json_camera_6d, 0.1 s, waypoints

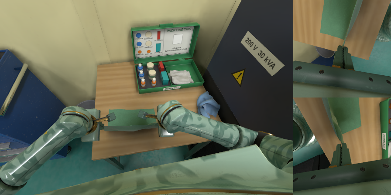R 59 109 570, -8 27 96, -5 -96 27, 2. L -195 125 572, 3 27 96, 6 96 -27, 2. Base. Head -11 56. Camera 687, 0 -56 -83
{"right": {"position": [0.059, 0.109, 0.570], "rotation": [-0.996, 0.024, -0.087, -0.046, -0.963, 0.266], "gripper": 0.002}, "left": {"position": [-0.195, 0.125, 0.572], "rotation": [0.998, -0.063, -0.015, 0.056, 0.962, -0.269], "gripper": 0.002}, "base": [0.000, 0.000, 0.000], "head": [-0.199, 0.980]}

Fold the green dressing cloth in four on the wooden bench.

{"right": {"position": [0.059, 0.109, 0.569], "rotation": [-0.996, 0.024, -0.087, -0.046, -0.965, 0.259], "gripper": 0.004}, "left": {"position": [-0.195, 0.125, 0.571], "rotation": [0.998, -0.062, -0.015, 0.056, 0.962, -0.269], "gripper": 0.004}, "base": [0.023, -0.003, 0.000], "head": [-0.182, 0.978]}
